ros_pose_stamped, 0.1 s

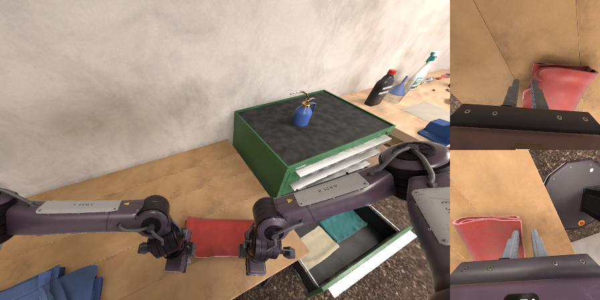R 313 -78 817, 10 8 -99, -99 3 -10, 22. L 320 125 816, 10 -10 -99, 99 -3 10, 22. Base. Head 0 43. Camera 138 1 1476, 73 0 -69, 0 -100 0
right_pose: {position: {x: 0.3135, y: -0.0781, z: 0.8166}, orientation: {x: -0.697, y: 0.714, z: -0.008, w: 0.063}}
right_gripper: {position: 0.0222}
left_pose: {position: {x: 0.3201, y: 0.1251, z: 0.8162}, orientation: {x: 0.718, y: 0.692, z: -0.001, w: 0.071}}
left_gripper: {position: 0.0217}
base: {forward: 0.0000, left: 0.0000, turn_left: 0.000}
head: {pan: 0.000, tilt: 0.751}

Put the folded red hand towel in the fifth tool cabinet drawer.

right_pose: {position: {x: 0.2990, y: -0.0780, z: 0.8201}, orientation: {x: -0.697, y: 0.716, z: 0.008, w: 0.047}}
left_pose: {position: {x: 0.3056, y: 0.1253, z: 0.8197}, orientation: {x: 0.718, y: 0.694, z: -0.017, w: 0.056}}
base: {forward: 0.0001, left: 0.0000, turn_left: 0.000}
